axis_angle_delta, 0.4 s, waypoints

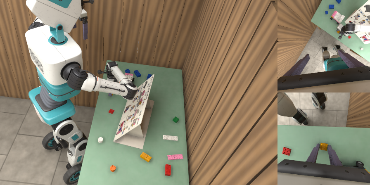R 383 -74 755, 0 0 -100, 75 66 0, 38. L 272 137 1195, 0 0 -100, 0 -100 0, 128. Base. Camera -368 -1122 2182, 48 48 -74, 79 -61 11

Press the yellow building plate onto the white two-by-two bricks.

right position: 0.0 0.0 1.0; rotation: 0.56 0.83 0.03 0.4; gripper: 0.0
left position: 0.1 0.0 0.0
base: 0.0 0.0 0.0
